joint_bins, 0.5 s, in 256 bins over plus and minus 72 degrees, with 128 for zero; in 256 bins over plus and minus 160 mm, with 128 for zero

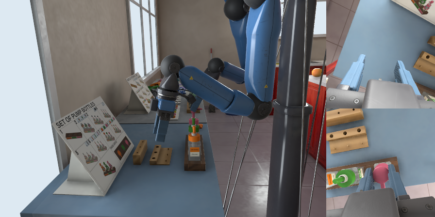R joints -48 -32 142 -20 -90 44, 286 -104 191, 47 0 -88, 0 -100 0, 30. L joints 14 -7 131 0 -110 0, 402 297 210, 23 6 -97, 25 -97 0, 59. Torso joints 831. Base. Camera 292 1052 499, 12 -96 -26, -99 -11 -5

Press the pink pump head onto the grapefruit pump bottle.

128 127 126 128 131 129 38 128 128 128 128 128 128 161 128 128 128 128
